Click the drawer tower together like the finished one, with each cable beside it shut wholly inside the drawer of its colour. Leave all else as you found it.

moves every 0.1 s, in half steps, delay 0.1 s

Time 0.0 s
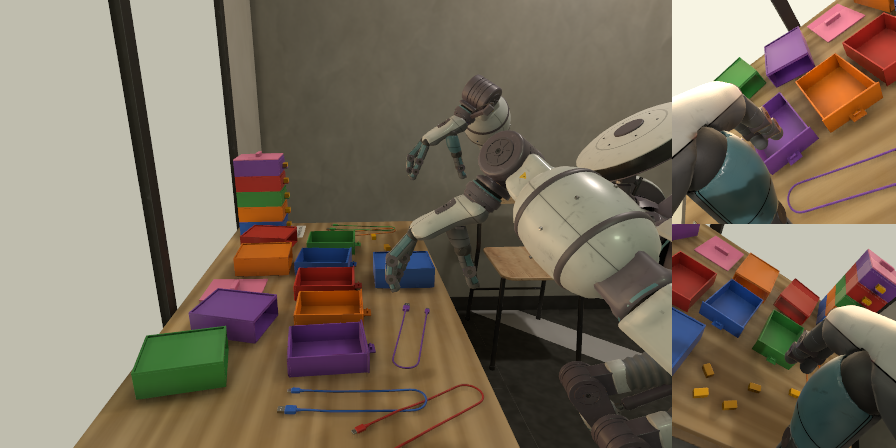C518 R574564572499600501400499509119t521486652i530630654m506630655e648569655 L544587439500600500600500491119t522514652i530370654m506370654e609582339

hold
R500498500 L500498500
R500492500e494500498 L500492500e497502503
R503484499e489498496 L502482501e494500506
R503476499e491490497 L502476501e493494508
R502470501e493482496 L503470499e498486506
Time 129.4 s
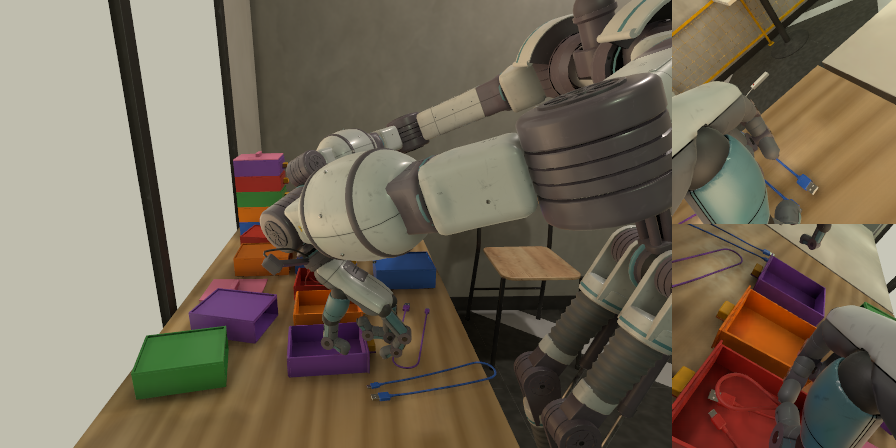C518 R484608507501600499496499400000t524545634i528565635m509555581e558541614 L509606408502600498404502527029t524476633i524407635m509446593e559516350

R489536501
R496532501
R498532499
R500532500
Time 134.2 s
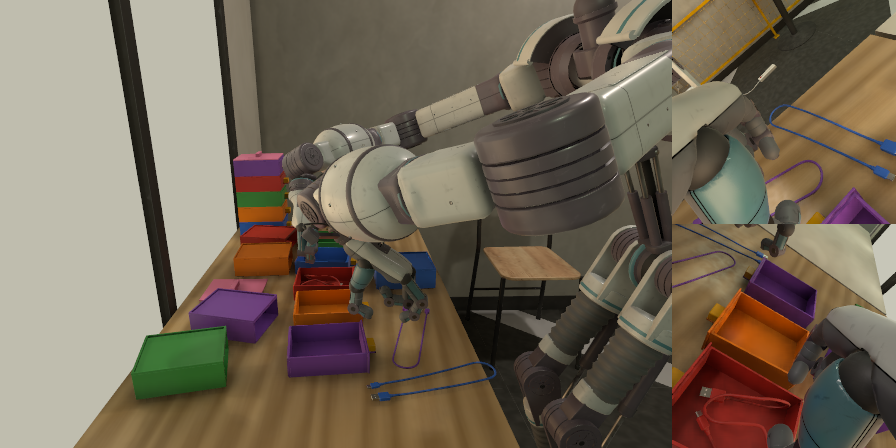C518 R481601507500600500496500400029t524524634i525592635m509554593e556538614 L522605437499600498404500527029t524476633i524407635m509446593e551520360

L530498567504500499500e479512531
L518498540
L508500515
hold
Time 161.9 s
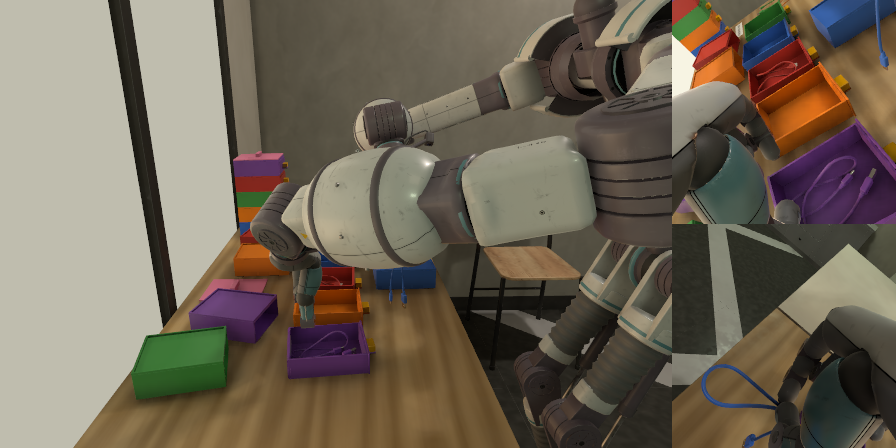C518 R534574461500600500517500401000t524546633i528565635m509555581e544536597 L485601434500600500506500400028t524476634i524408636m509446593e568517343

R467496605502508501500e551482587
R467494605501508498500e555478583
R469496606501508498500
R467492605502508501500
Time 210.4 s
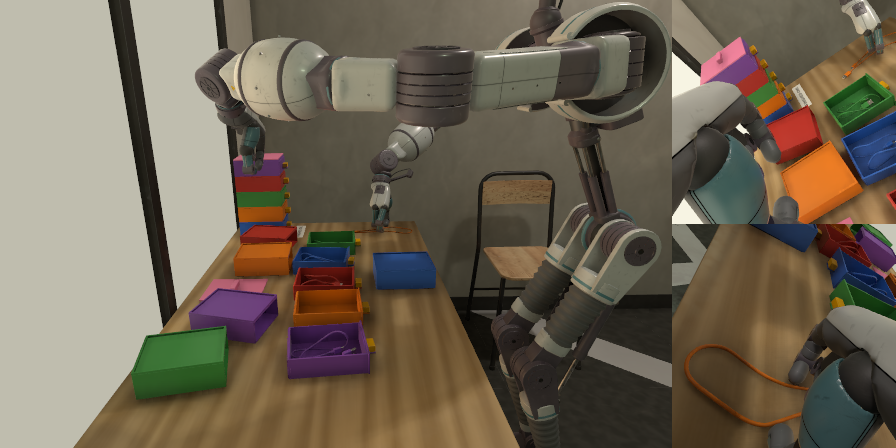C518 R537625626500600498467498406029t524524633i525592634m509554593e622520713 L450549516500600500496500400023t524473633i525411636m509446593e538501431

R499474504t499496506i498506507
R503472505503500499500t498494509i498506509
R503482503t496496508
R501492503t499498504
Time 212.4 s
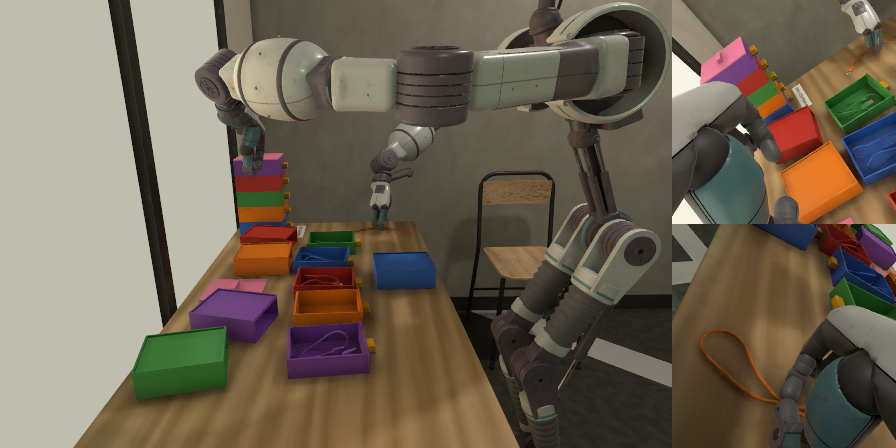C518 R538625627500600499466499406000t525549633i528567633m509554588e623520714 L450549516500600500496500400023t524473633i525411636m509446593e538501431

Rt501510494i502492497m500500496
Rt500508496i501495499m500500498
Rt499497499i499504501m500500503
Rt498485503i497515503m500500508
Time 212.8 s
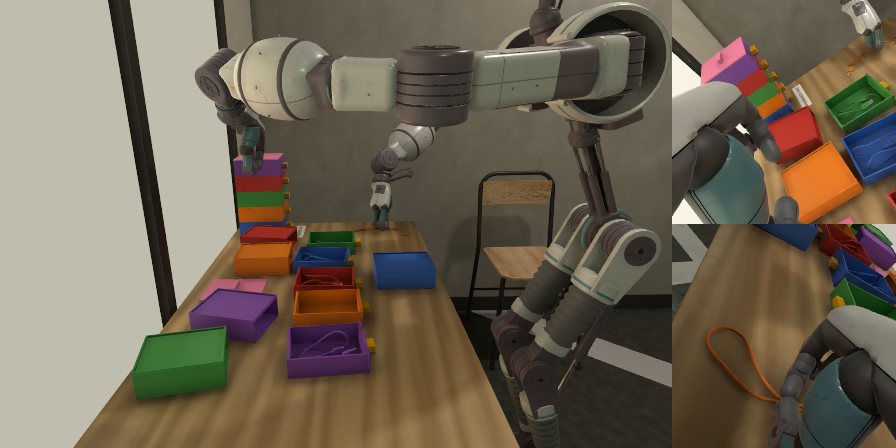C518 R538625627500600499467498406000t526549631i529567631m509554583e623520714 L450549516500600500496500400023t524473633i525411636m509446593e538501431

Rt498481503i497519504m500501508
Rm500500503
Rt500491500m500500503
R500502500t500495500
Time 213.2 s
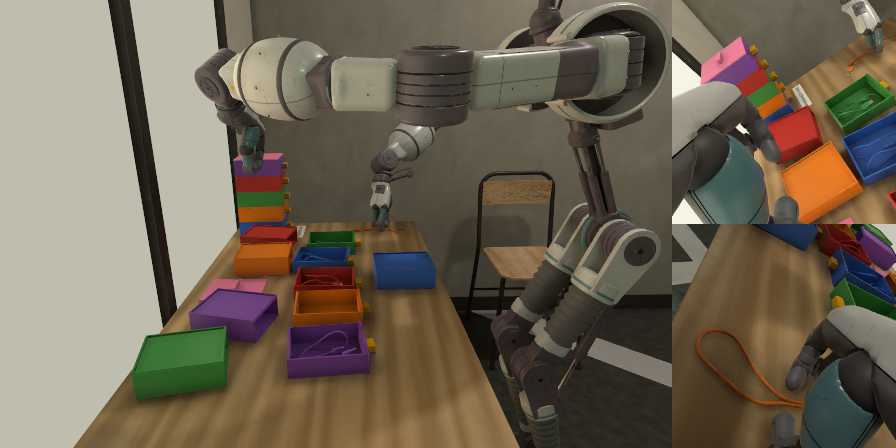C518 R538625627500600499467498406016t524533633i526585635m509554591e623520714 L450549516500600500496500400023t524473633i525411636m509446593e538501431

hold
Rt500501500
Rt501509498i501493498m500500498
Rt502520493i503482493m500500496
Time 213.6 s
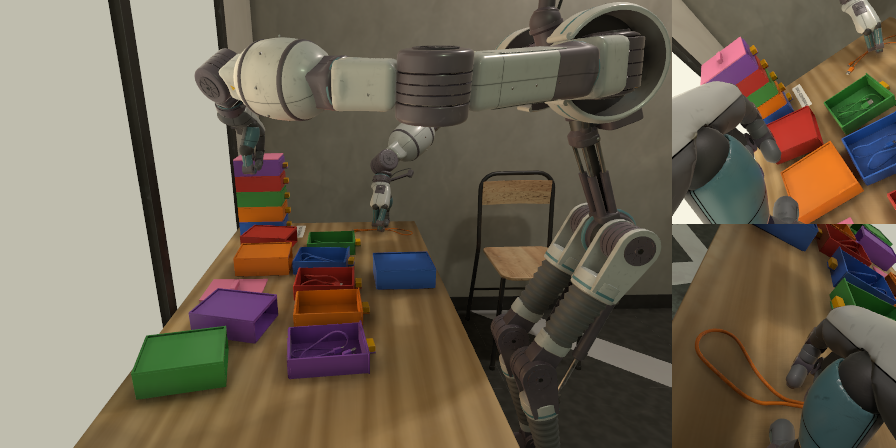C518 R538625627500600498467498406020t524529633i526586635m509554593e623520714 L450549516500600500496500400023t524473633i525411636m509446593e538501431

Rt503528488i505474487
Rt502521491i503481491m500500496
Rt498486506i496515508m500500503
Ri497517509
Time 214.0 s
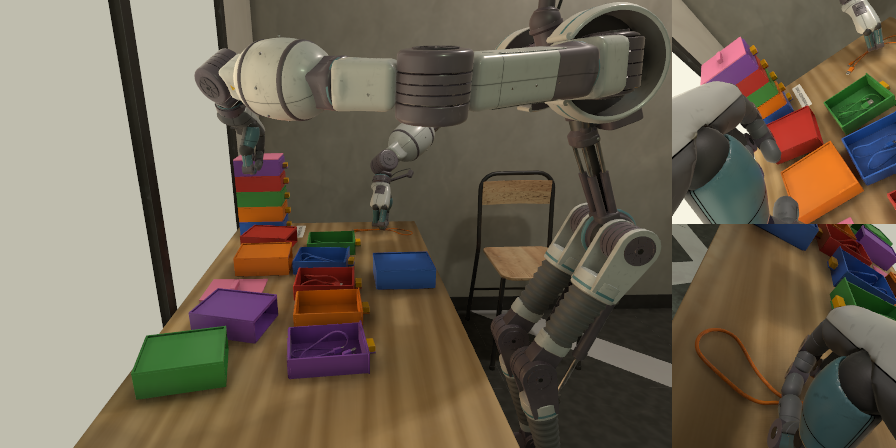C518 R538626627500600499467498406000t526550627i529567627m509554588e623520714 L450549516500600500496500400023t524473633i525411636m509446593e538501431

Ri497516507m500500503
Rm500501501
R500500500
R500498500i499503500
R498498499497500501500t500499500
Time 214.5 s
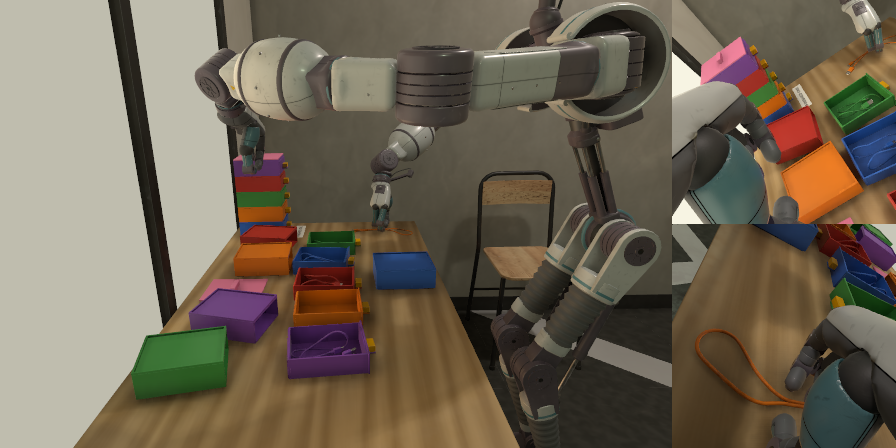C518 R538625627500600498467498406015t524533633i526583635m509554592e623520714 L450549516500600500496500400023t524473633i525411636m509446593e538501431

R498498499i500501500
R499500502500500500500i500499500
hold
R500500500
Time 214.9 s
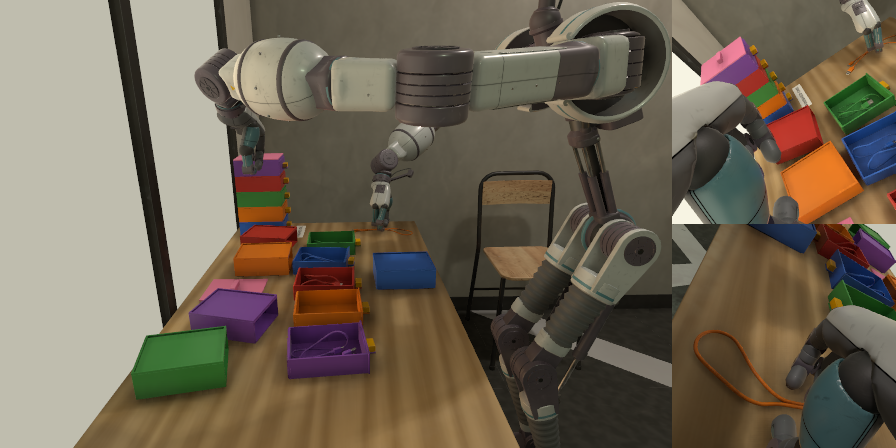C518 R538625627499600498467497406017t524533633i525585635m509555593e623520714 L450549516500600500496500400023t524473633i525411636m509446593e538501431

R500496500
R500488500
R500484500
hold
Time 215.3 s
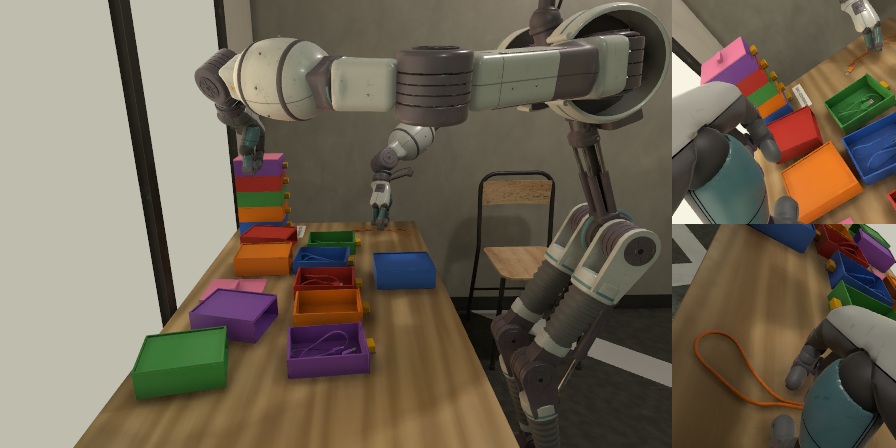C518 R538624627499600498467498406016t524533633i525584635m509555593e623519714 L450549516500600500496500400023t524473633i525411636m509446593e538501431

Rt500497500i499503500
R500500500t500493500i499506500
Rt500492500i499508500
hold
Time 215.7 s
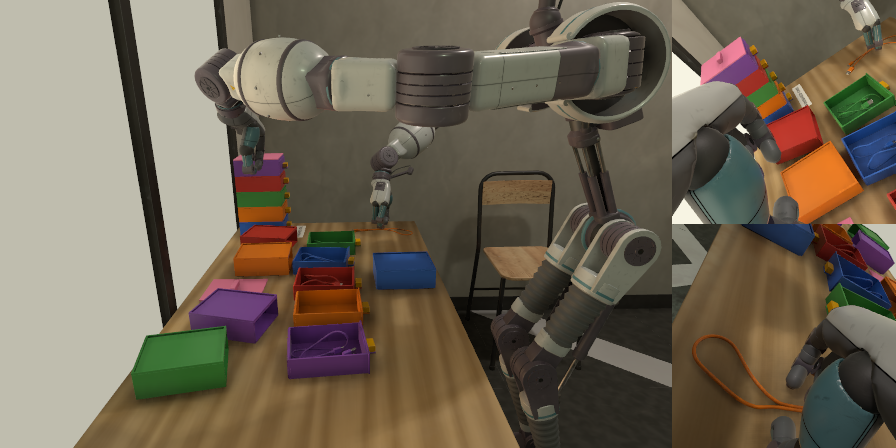C518 R538623627499600498467498406021t524530633i525587635m509555593e624519714 L450549516500600500496500400023t524473633i525411636m509446593e538501431

hold
hold
R500504500
R500516500
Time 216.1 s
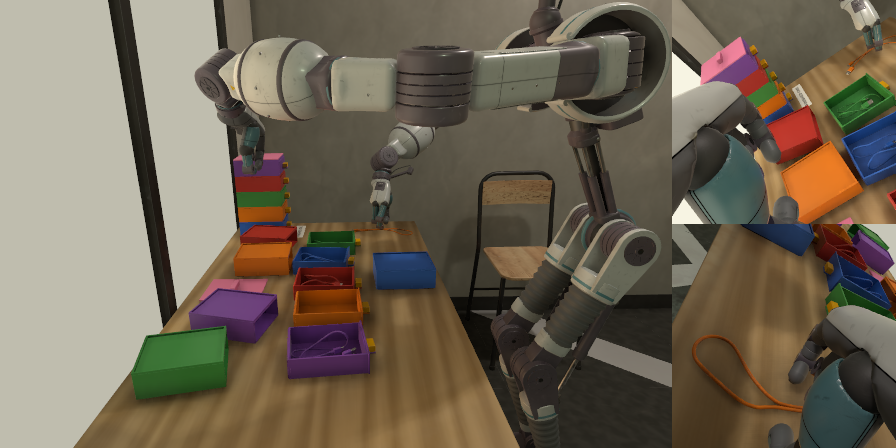C518 R538623627499600498467498406029t524524633i524592635m509555593e624519714 L450549516500600500496500400023t524473633i525411636m509446593e538501431

R500524500
hold
hold
hold
Rt500502501i500498501
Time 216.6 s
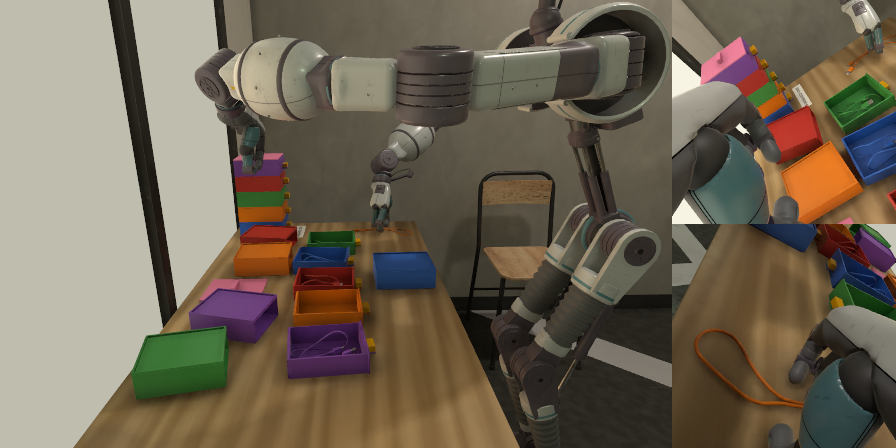C518 R538625627499600498467497406029t524524633i525592634m509555593e623520714 L450549516500600500496500400023t524473633i525411636m509446593e538501431

R500504500t500504501i500496501
hold
Rt500505500i500495500
Ri500495500
Ri500495500
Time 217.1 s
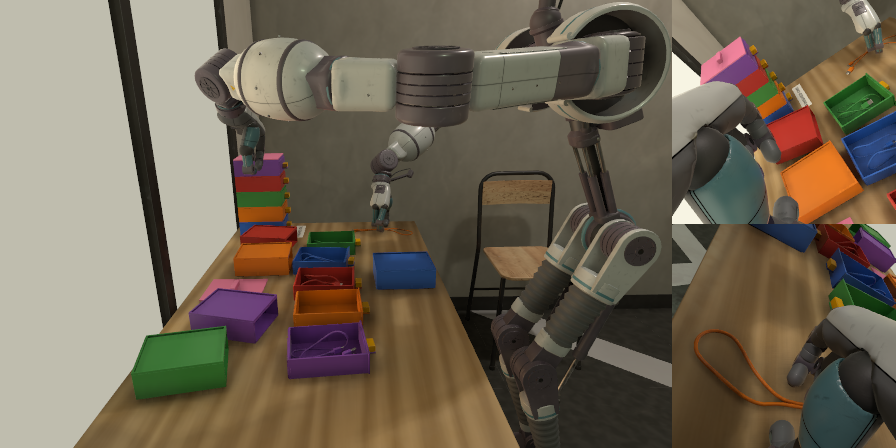C518 R538625627499600498467498406022t524528633i525588635m509555593e623520714 L450549516500600500496500400023t524473633i525411636m509446593e538501431

Rt500502500i500495500
Rt500502500i500496500
Rt500503500i500496501
Rt500504500i500496501
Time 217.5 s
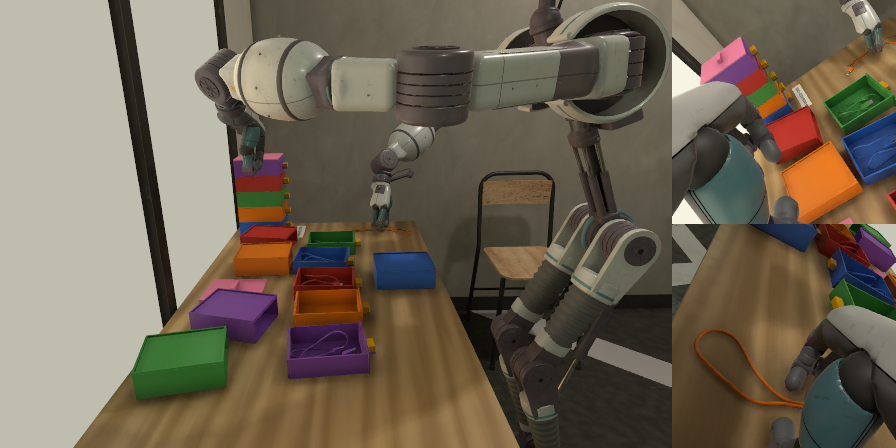C518 R538625627499600498467498406017t524531633i526582635m509555593e623520714 L450549516500600500496500400023t524473633i525411636m509446593e538501431

Rt500504500i500496500
Rt500504500i500495500
Rt500503500i500496500
Rt500503501i500496501
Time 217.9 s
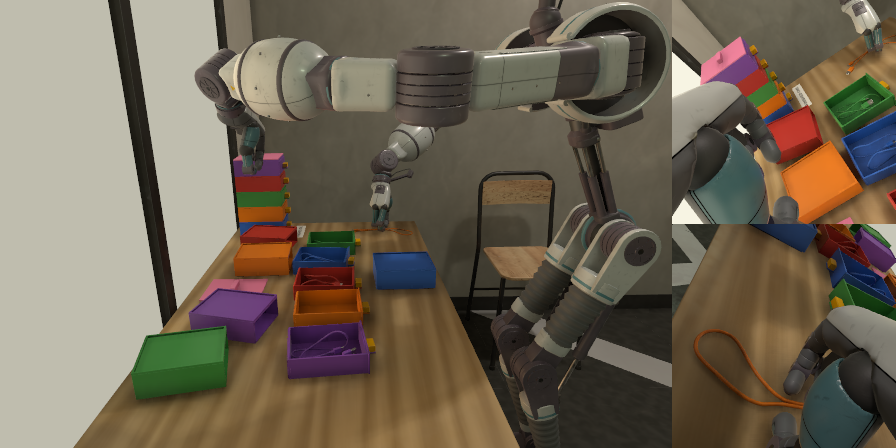C518 R538625627499600498467498406010t524535633i526577635m509555593e623520714 L450549516500600500496500400023t524473633i525411636m509446593e538501431

Rt500503500i500496501
Rt500503500i500496501
Rt500504500i500495500
Rt500504500i500495500
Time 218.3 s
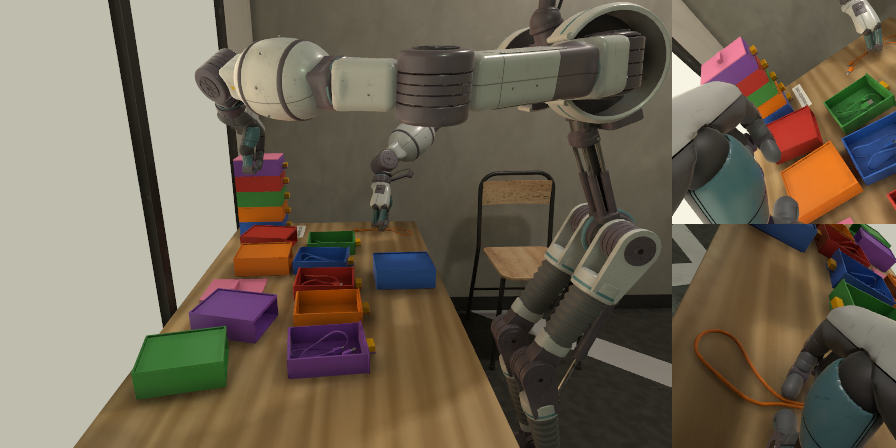C518 R538625627499600498467498406004t524539633i527572635m509555593e623520714 L450549516500600500496500400023t524473633i525411636m509446593e538501431

Rt500504500i500496500
Rt500504500i500496501
Rt500504500i500496500
Rt500504500i500496500
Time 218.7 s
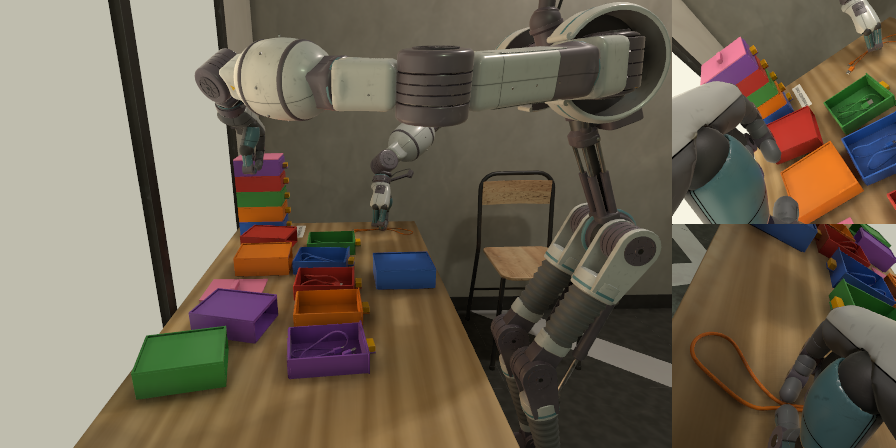C518 R538625627499600498467498406000t524543633i528566635m509555593e623520714 L450549516500600500496500400023t524473633i525411636m509446593e538501431

Rt500505500i500496500
hold
Rt500501499i500499500
Rt501504498i501497498m500500498
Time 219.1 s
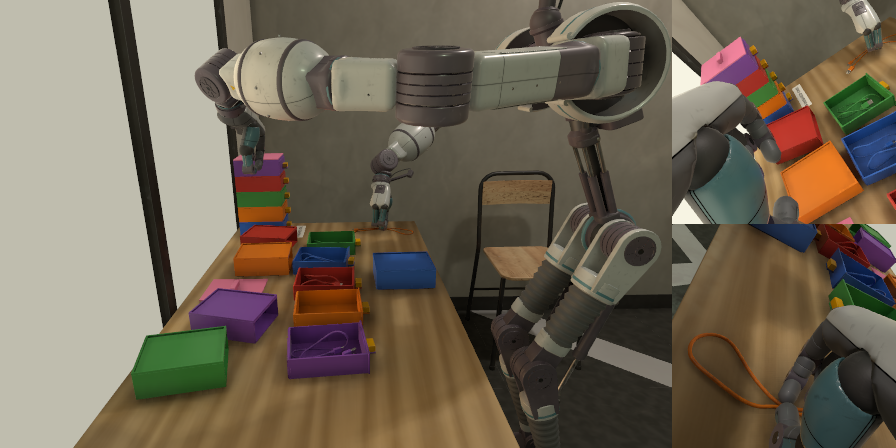C518 R538625627499600498467498406000t524545634i528565636m509555593e623520714 L450549516500600500496500400023t524473633i525411636m509446593e538501431

Rt501505498i501496498m500499496
hold
R501502503m500500496
R501494503m500500496
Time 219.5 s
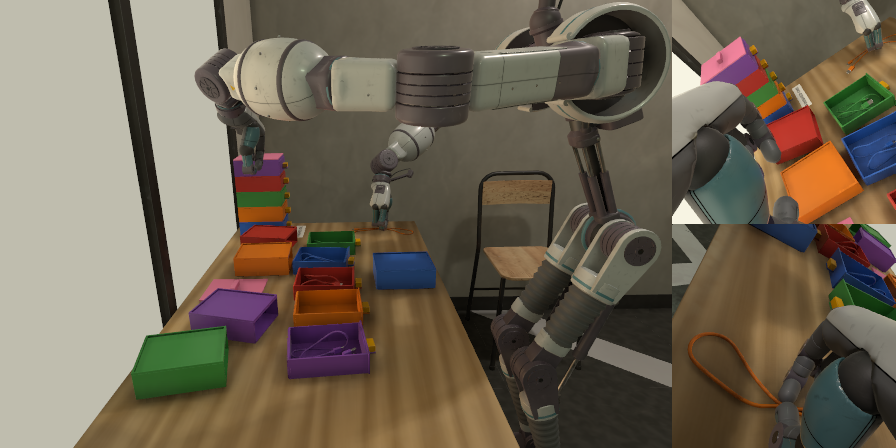C518 R538625627499600498467498406000t524546634i528565635m509554589e623520714 L450549516500600500496500400023t524473633i525411636m509446593e538501431

R500488500m500500496
R498482499m500500496
R500478500m500500496
R500476500
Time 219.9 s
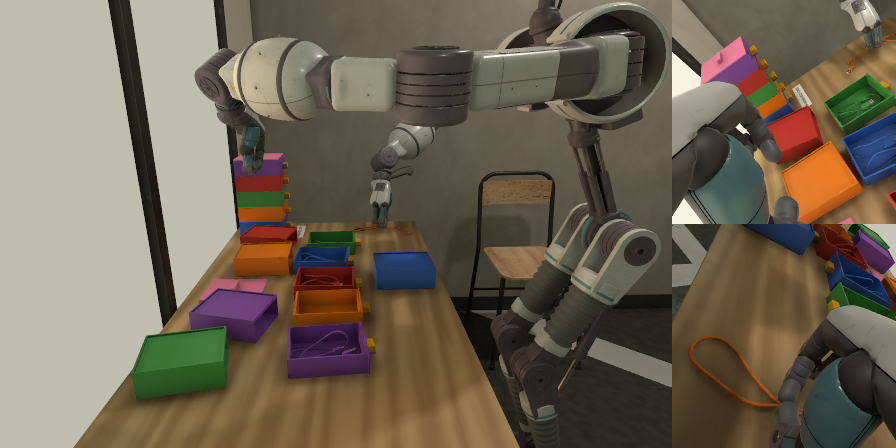C518 R538623627499600498467498406000t524546634i528565636m509554584e624519714 L450549516500600500496500400023t524473633i525411636m509446593e538501431

R500474500m500501498
R500470500
R500472500
R500484500
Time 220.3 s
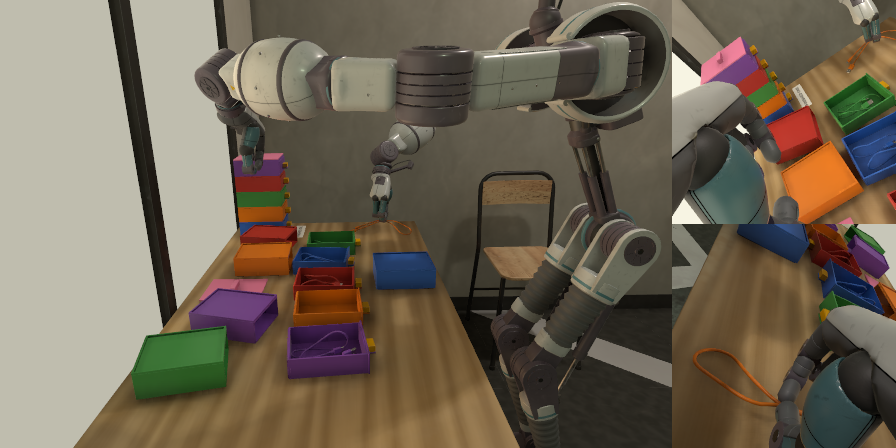C518 R538617627499600498467498406000t524547633i528565636m509555581e625517715 L450549516500600500496500400023t524473633i525411636m509446593e538501431

hold
hold
hold
hold
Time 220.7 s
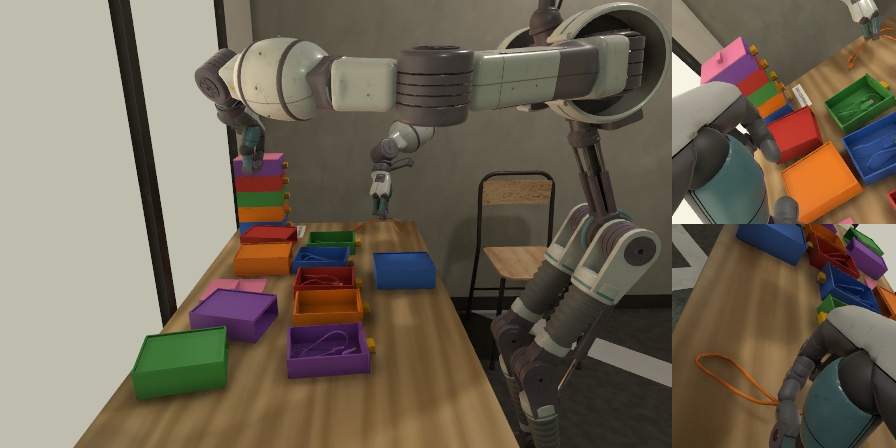C518 R538615627499600498467498406000t524547633i528565636m509555581e625516715 L450549516500600500496500400023t524473633i525411636m509446593e538501431

hold
hold
hold
hold
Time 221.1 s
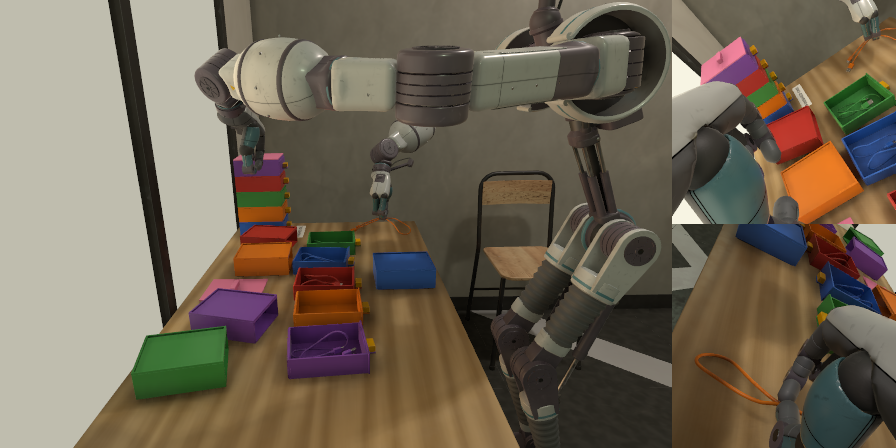C518 R538615627499600498467498406000t524547633i528565636m509555581e625516715 L450549516500600500496500400023t524473633i525411636m509446593e538501431

hold
hold
hold
R500472500
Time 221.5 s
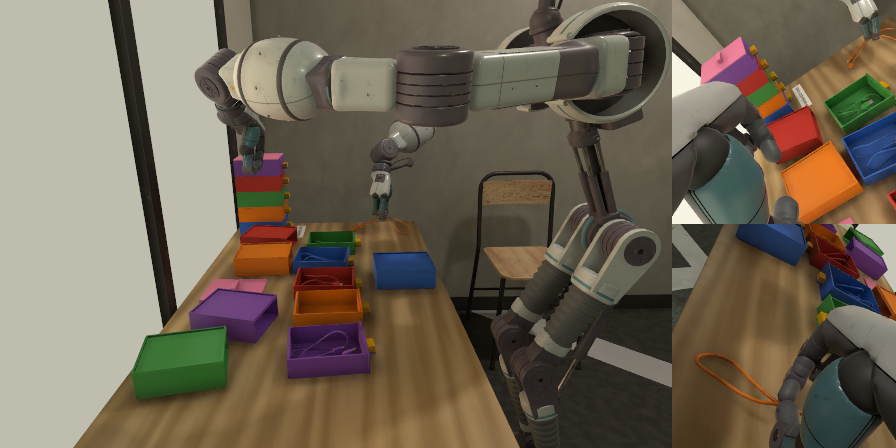C518 R538615627499600498467498406000t524547633i528565636m509555581e625516715 L450549516500600500496500400023t524473633i525411636m509446593e538501431

R500442500
R498418499
R501410498
R499404496
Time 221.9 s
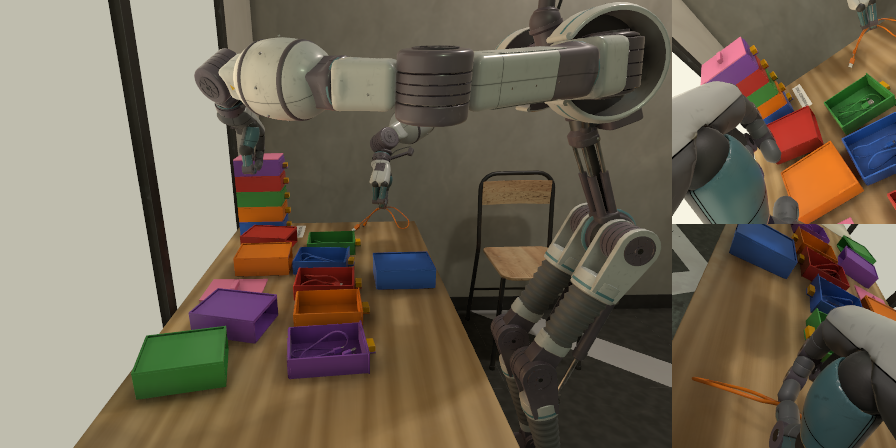C518 R538603627499600498467498406000t524547633i528565636m509555581e628511716 L450549516500600500496500400023t524473633i525411636m509446593e538501431

R496406486
R493414464500496500500
R488420441500494500500
R487434418501492498500e442524489
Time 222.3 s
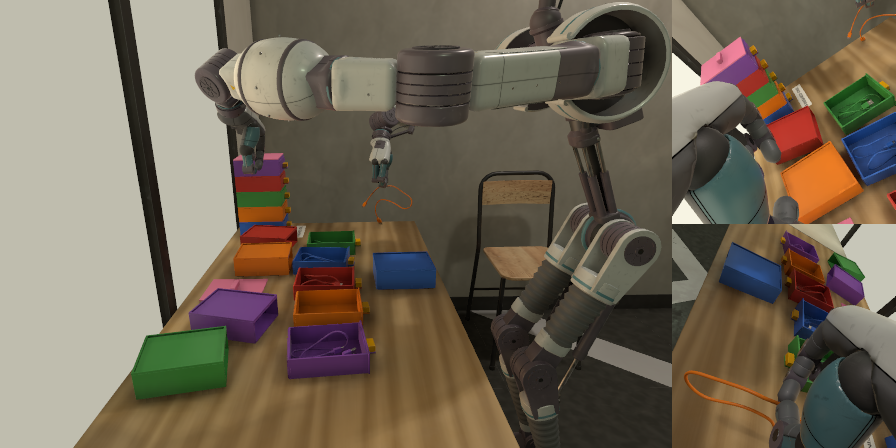C518 R537584622499600498468498405000t524547633i528565636m509555581e629506717 L450549516500600500496500400023t524473633i525411636m509446593e538501431

R485446405501492498500
R482456395500492500500
R483464393500492500500
R483474391500492500500
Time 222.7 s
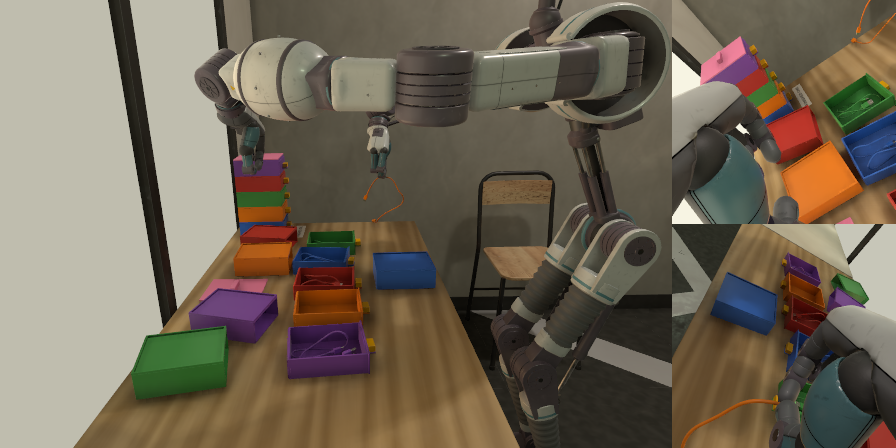C518 R534573602499600498473498404000t524547633i528565636m509555581e615513713 L450549516500600500496500400023t524473633i525411636m509446593e538501431

R482480389500492500500
R483488387500492500500e392544443
R483494387500494500500e394538438
R483498387499494502500e399538431
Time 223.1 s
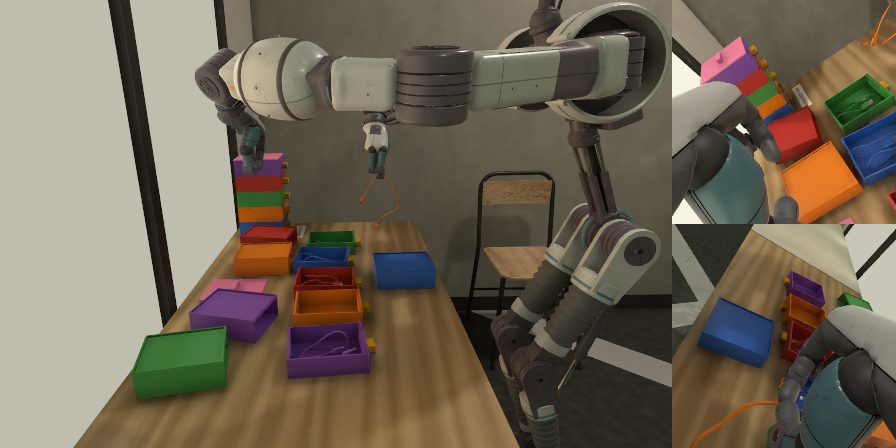C518 R530569578500600499479499402000t524547633i528565636m509555581e593524703 L450549516500600500496500400023t524473633i525411636m509446593e538501431

R483500387499494502500e403540424
R483498387499494502500e405534418
R485500387500494500500e409530413
R485502387500494500500e414526408
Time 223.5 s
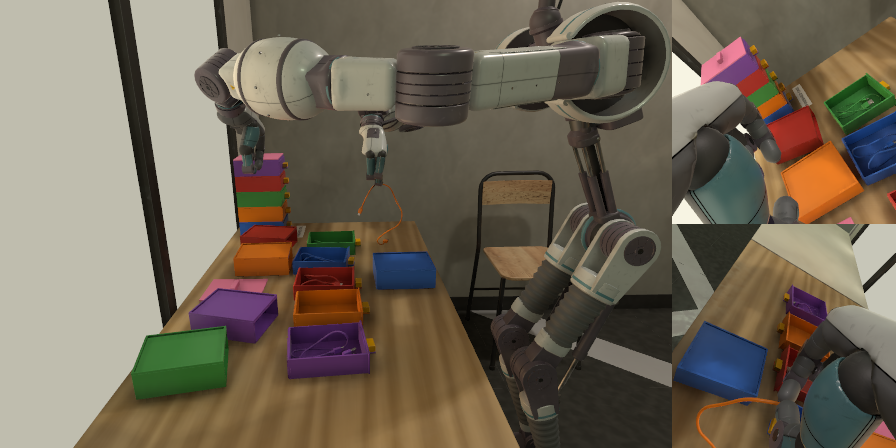C518 R527569554500600499483499401000t524547633i528565636m509555581e572531687 L450549516500600500496500400023t524473633i525411636m509446593e538501431

R483500387499494502500e420522406
R483500387499494502500e425518403
R485500387499494502500e432516400
R484500389499492502500e437512397
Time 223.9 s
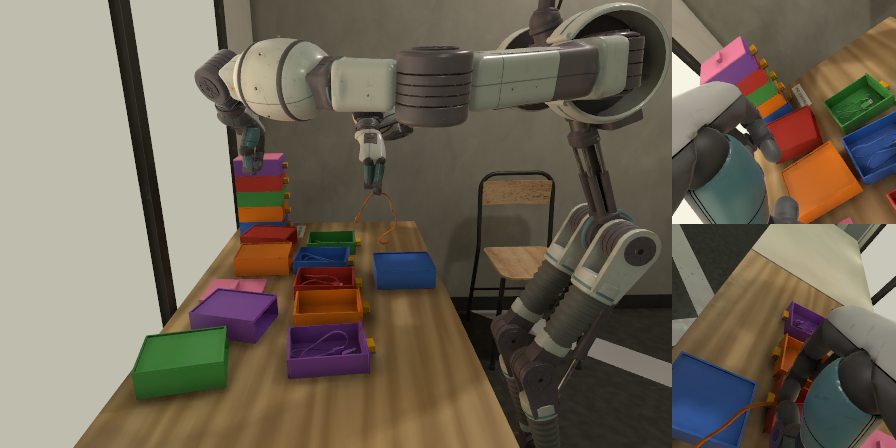C518 R524569531500600500488500401000t524547633i528565636m509555581e554536667 L450549516501600500496500400023t524473633i525411636m509446593e538502431

R485504387497492501500e444510397
R485510387498494499500
R482510389499494502500
R482516389499492502500
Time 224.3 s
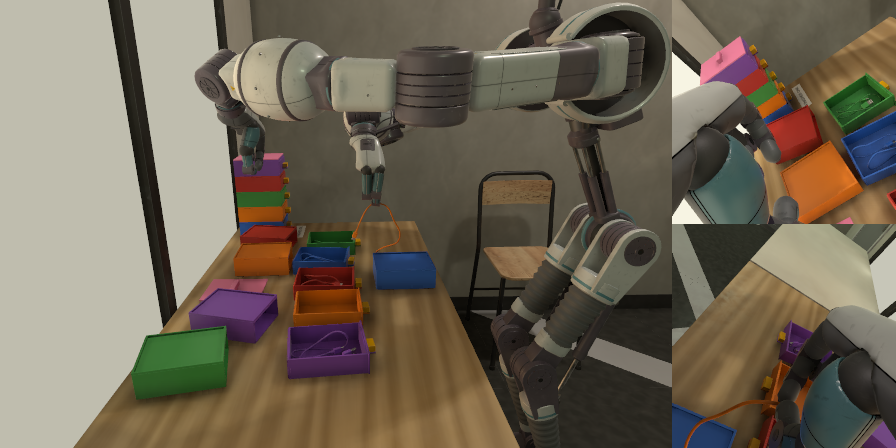C518 R520570507501600500493500400000t524547633i528565636m509555581e542538645 L450549516500600500496500400023t524473633i525411636m509446593e538502431

R484522389499492502500
R484526396499492502500
R486526403499492502500e482504408
R488524420499494502500e489502425
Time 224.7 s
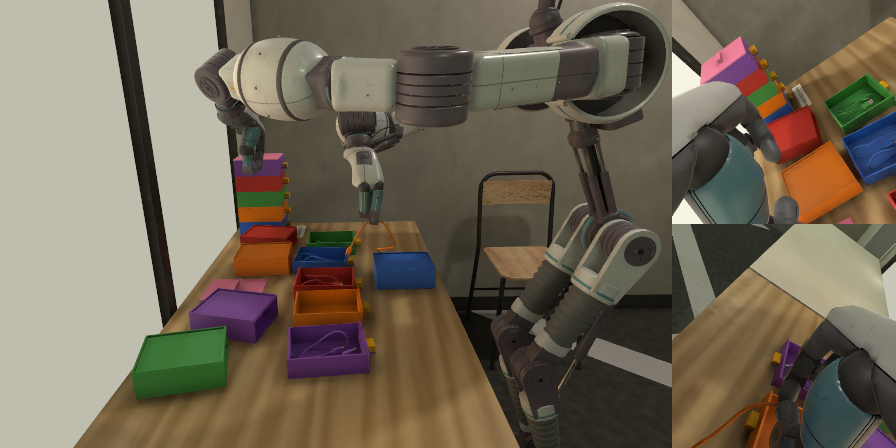C518 R517574484501600501499501400000t524547633i528565636m509555581e535540622 L450549516501600500496500400023t524473633i525411636m509446593e538501431

R492518442499496502500e494502443
R495510471
hold
hold
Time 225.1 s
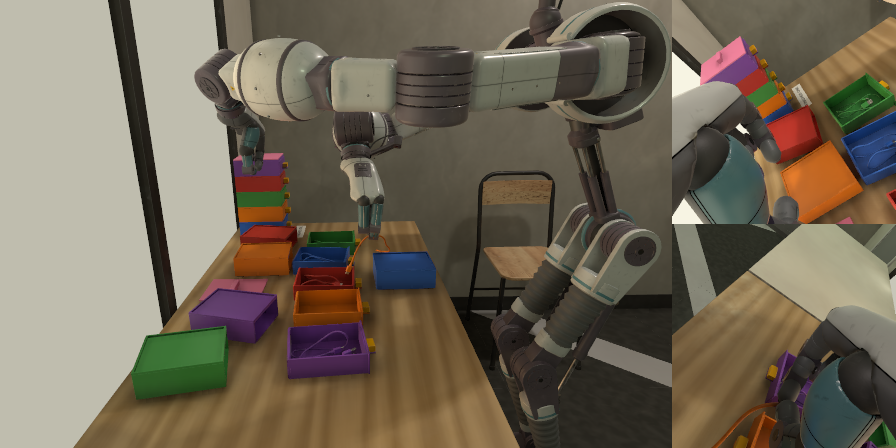C518 R515578474500600501502501400000t524547633i528565636m509555581e533541609 L450549516501600500496500400023t524473633i525411636m509446593e538501431

R499500502498500499500
hold
hold
hold
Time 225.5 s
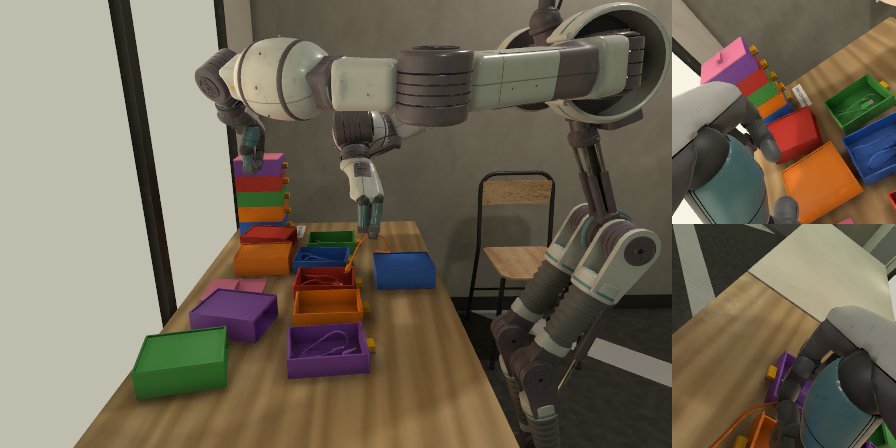C518 R515578474500600500502500400000t524547633i528565636m509555581e533541609 L450549516500600500496500400023t524473633i525411636m509446593e538501431

hold
hold
R492520499
R484544497500498500500
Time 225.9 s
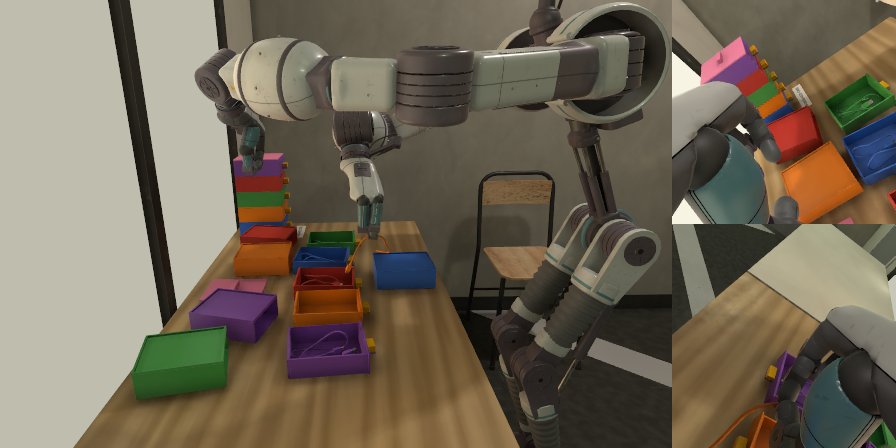C518 R515578474500600500502500400000t524547633i528565636m509555581e533541609 L450549516500600500496500400023t524473633i525411636m509446593e538501431

R484560497
R486562497
R484560499
R475558500
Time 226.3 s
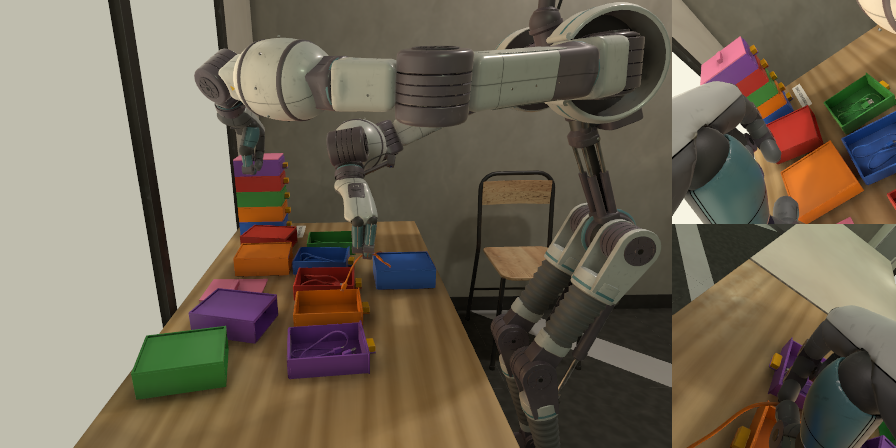C518 R512590473501600500502500400000t524547633i528565636m509555581e535546608 L450549516500600500496500400023t524473633i525411636m509446593e538501431

R462548500e505510491
R454540499
R446530499
R444530498
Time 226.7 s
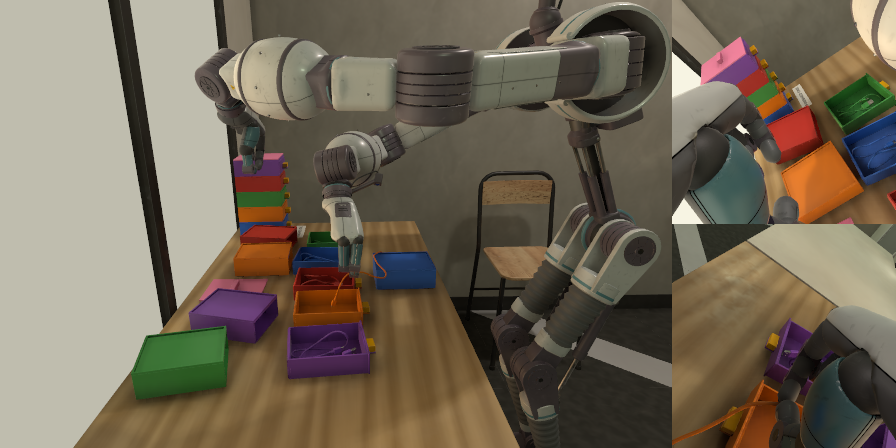C518 R503599473501600500503500400000t524547633i528565636m509555581e537549605 L450549516500600500496500400023t524473633i525411636m509446593e538501431

R439526499
R440524497
R443526500
R450530498499500502500
